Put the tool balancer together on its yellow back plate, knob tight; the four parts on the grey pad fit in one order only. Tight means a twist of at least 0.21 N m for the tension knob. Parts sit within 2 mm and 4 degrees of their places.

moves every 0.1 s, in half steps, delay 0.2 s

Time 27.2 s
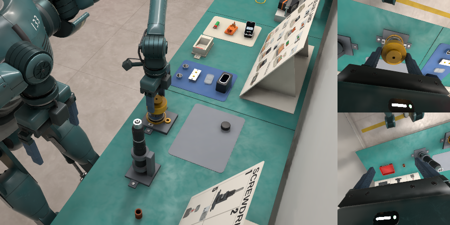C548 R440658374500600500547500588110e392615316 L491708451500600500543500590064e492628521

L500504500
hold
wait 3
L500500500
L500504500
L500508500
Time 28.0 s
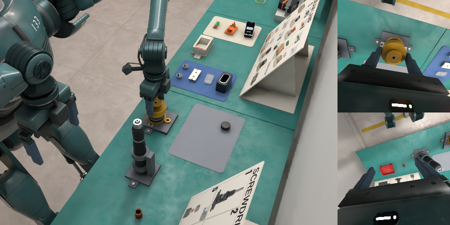C548 R440658374500600500547500588110e392615316 L491712451500600500543500590064e492629520

L500510500
L500510500
L500510500
L500510500
L500510500
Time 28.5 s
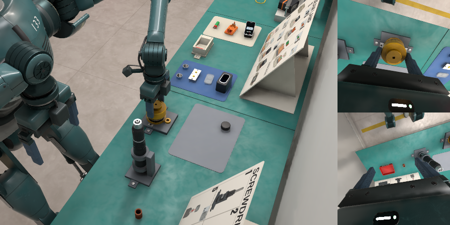C548 R440658374500600500547500588110e392615316 L491714451500600500543500590064e493630520

L500512500
L500512500
L500512500
L500510500
L500508500
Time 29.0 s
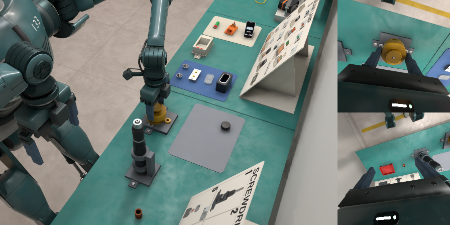C548 R440658374500600500547500588110e392615316 L491717451500600500543500590064e493631519

L500506500
L500506500
hold
L500500500
hold
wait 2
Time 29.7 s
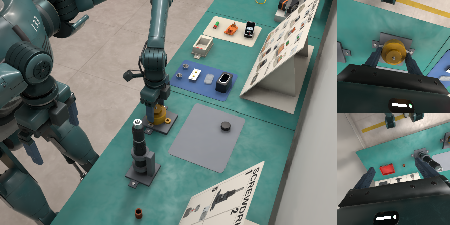C548 R440658374500600500547500588110e392615316 L491718451500600500543500590064e493632519

hold
hold
L500500500500500500514
hold
hold
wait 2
